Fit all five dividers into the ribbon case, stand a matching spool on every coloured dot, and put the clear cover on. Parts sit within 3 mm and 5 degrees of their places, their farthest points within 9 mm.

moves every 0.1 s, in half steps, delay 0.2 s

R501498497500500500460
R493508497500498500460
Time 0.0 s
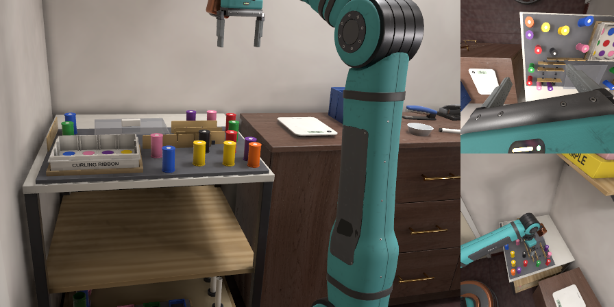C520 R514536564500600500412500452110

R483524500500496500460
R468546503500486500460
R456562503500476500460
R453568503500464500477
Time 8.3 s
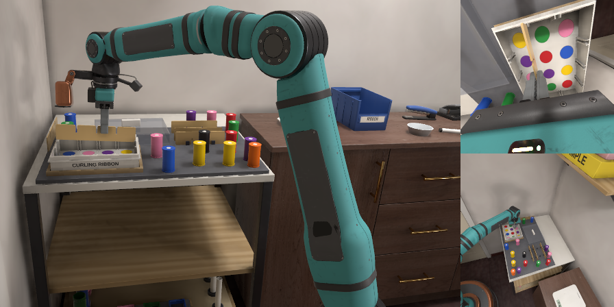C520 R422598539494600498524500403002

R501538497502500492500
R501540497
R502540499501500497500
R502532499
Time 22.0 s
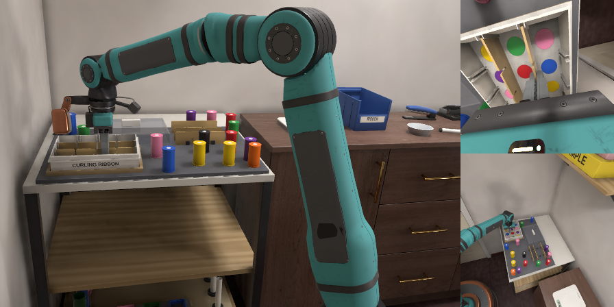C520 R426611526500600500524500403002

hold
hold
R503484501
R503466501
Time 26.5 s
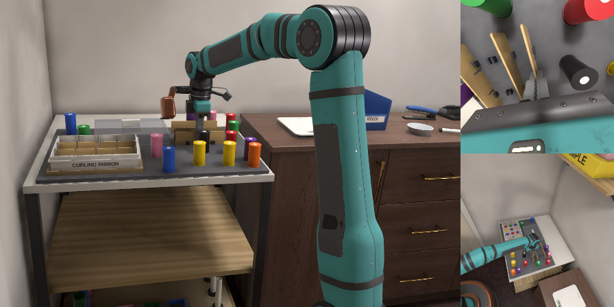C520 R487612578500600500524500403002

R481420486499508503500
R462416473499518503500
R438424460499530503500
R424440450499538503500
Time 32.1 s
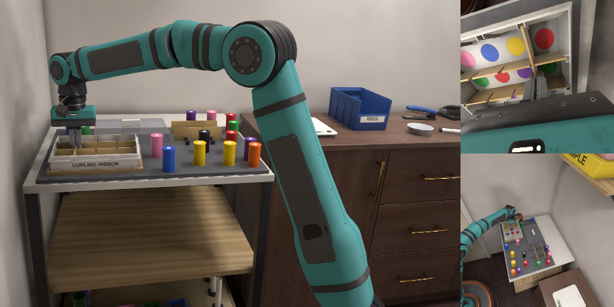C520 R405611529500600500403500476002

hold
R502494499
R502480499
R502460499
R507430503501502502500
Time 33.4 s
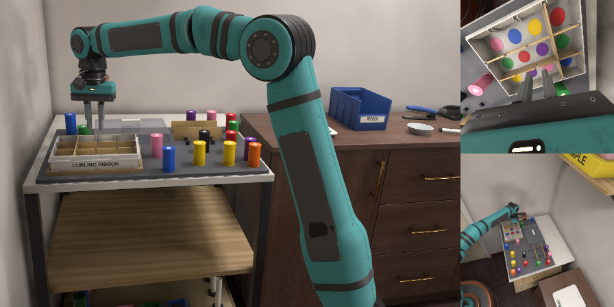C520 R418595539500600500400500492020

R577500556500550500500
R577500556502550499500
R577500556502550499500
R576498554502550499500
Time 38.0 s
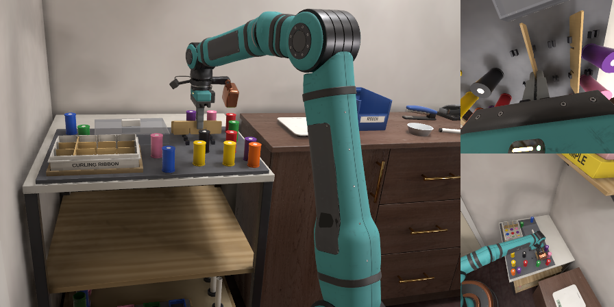C520 R486605588500600500475500597002

R436458442501454497500
R437474444502452499500
R438482445502452499500
R439486447502452499500
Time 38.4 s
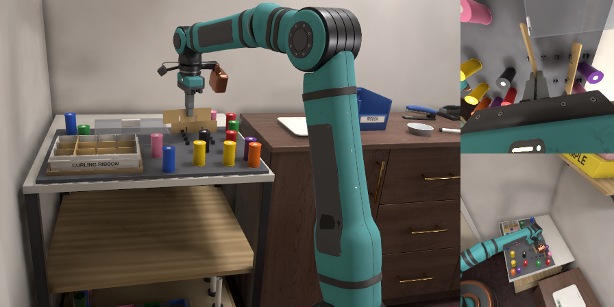C520 R477594580502600501456500590002

R438490445502452499500
R441492446502452499500
R441494446502452499500
R441494446502452499500
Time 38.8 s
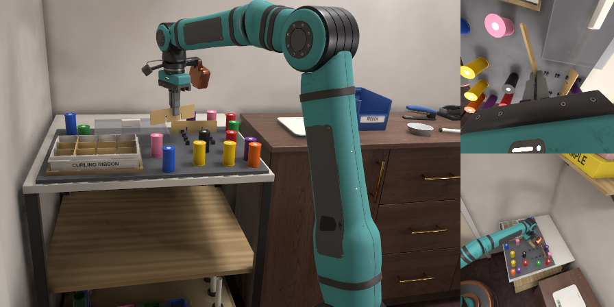C520 R466592572503600502433500574002

R439494447502452499500
R438494445502454499500
R438494445502452499500
R441494446503452501500
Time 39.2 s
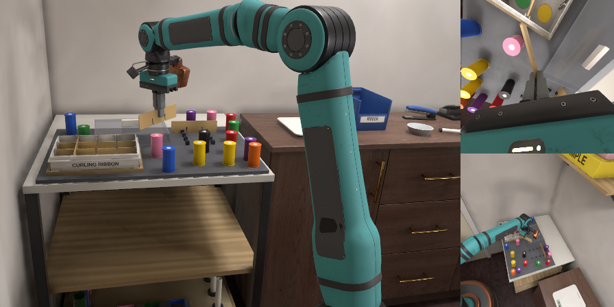C520 R456591563503600504415500553002

R439494447501452502500
R439494447501452502500
R439496447501452502500
R438496445503452501500
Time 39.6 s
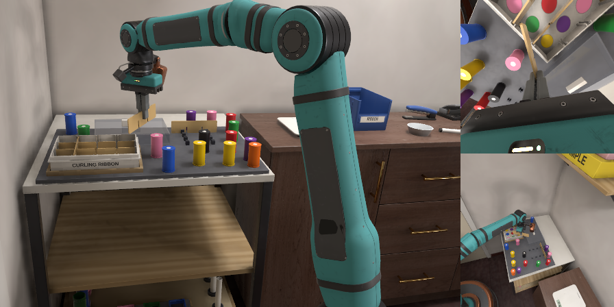C520 R445591555502600506404501528002

R438496445503454501500
R436496442503454501500
R430496437501456502500
R430502437501464502500
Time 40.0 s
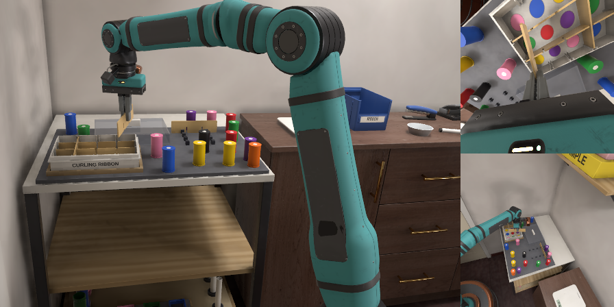C520 R434590546500600508400500500002

R435510440501476502500
R449520455501486502500
R468524471
R485522486
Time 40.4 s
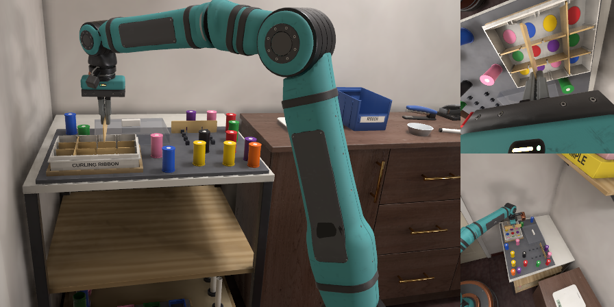C520 R423591536499600509402501479002

hold
R501504497
hold
hold
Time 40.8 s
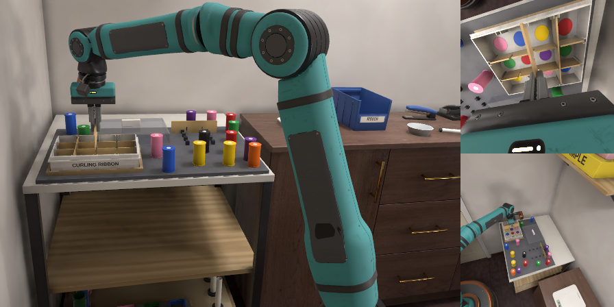C520 R418595533498600509403500476002

hold
R503502501
R503510501
R503516501
R503518498
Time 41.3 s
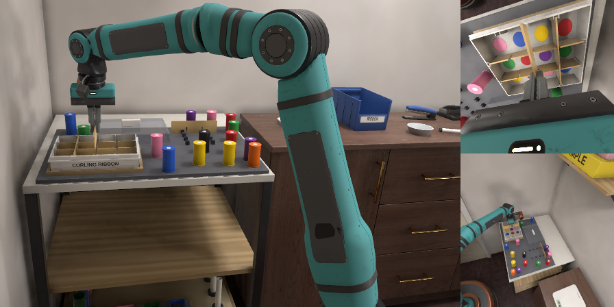C520 R418596532498600509403500476002

R505514497
R504510495497500499500
R503514498492500498500
R502522499486500497500
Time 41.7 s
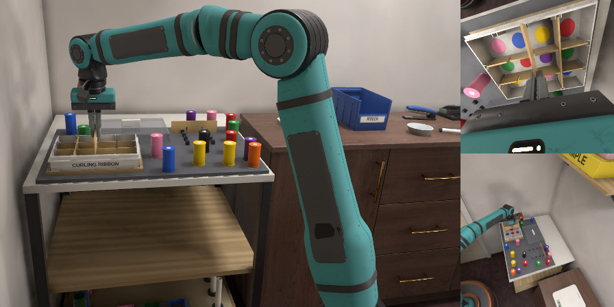C520 R418599532498600509403500476002

R501534502485500496500
R501538502488500496500
R501540502
R503540501
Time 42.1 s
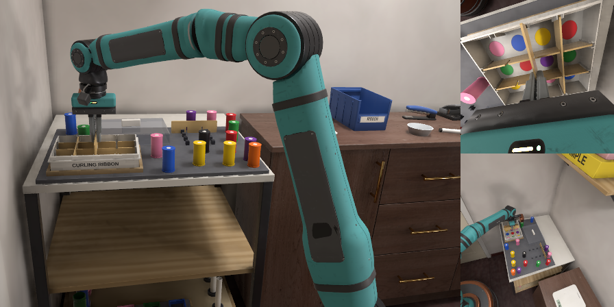C520 R418603532500600502403500476002

R503534501
R503524501
R502514499
R502504499
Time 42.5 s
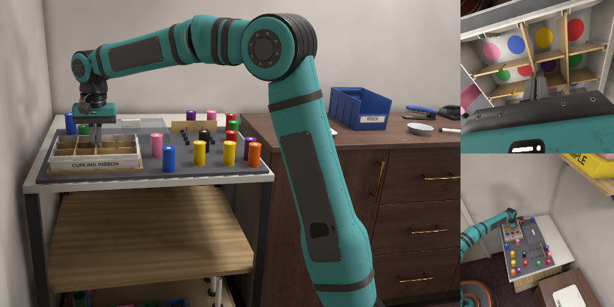C520 R418609533500600500403500476002

hold
hold
R502498499
hold
hold
hold
R502496499500500500500
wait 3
R502496499500500500518
hold
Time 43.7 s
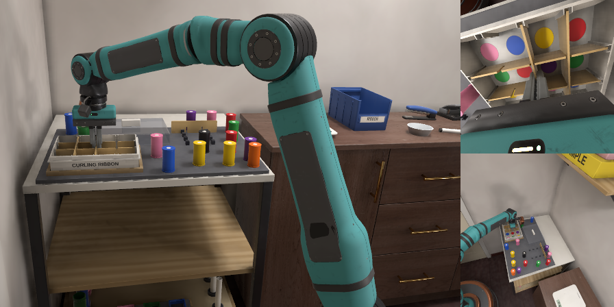C520 R418611533500600500403500476002

hold
hold
R503492501
R503476501
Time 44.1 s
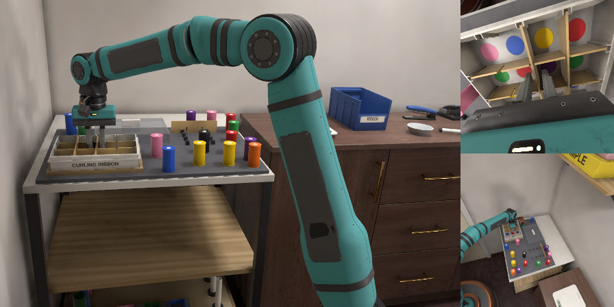C520 R418611533500600500403501476020

R503454501
R506424501
R512408511498502501500
R534418542500514500500
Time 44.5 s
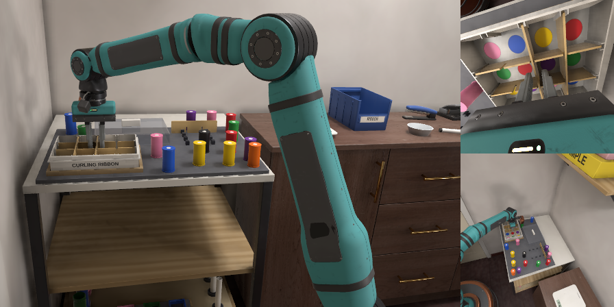C520 R418607533501600500403501476020

R551444571500526500500
R560472585500538500500
R558488581500544500500
R555496574500548500500
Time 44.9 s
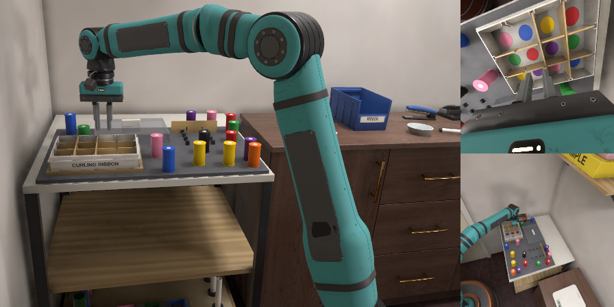C520 R423595540500600500401500485020

R552498569500550500500
R551500567500550500500
R548500566500550500500
R548502566502550499500
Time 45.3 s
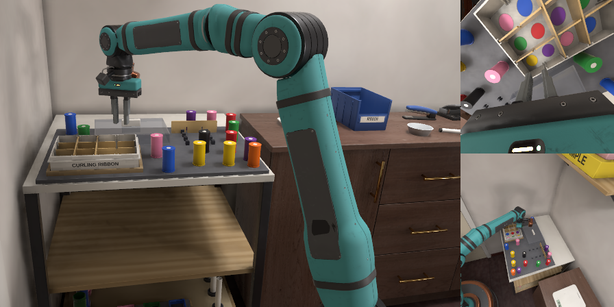C520 R432594552500600499401500512020

R548502566502550499500
R550500565502548499500
R550500565500548500500
R550500565500550500500
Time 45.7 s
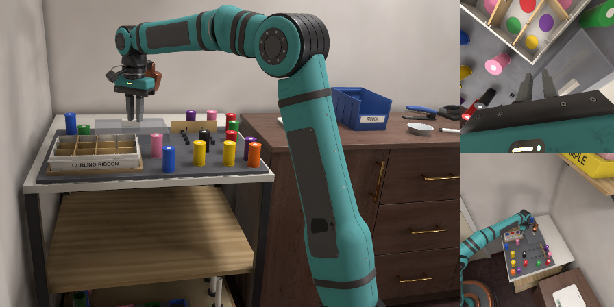C520 R439595562500600500407500537020

R548500566500550500500
R548500566502550499500
R549500568502548499500
R550500565500550500500
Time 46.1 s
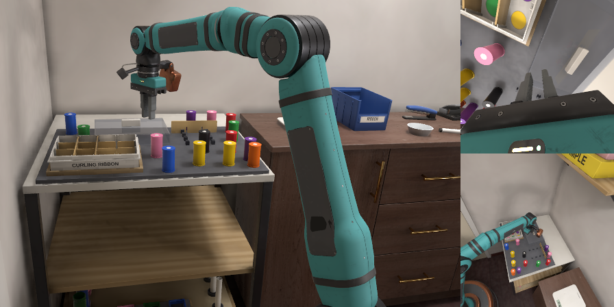C520 R448595574500600499423500564020

R550500565500550500500
R548500566500550500500
R550500570502548499500
R554504575500546500500
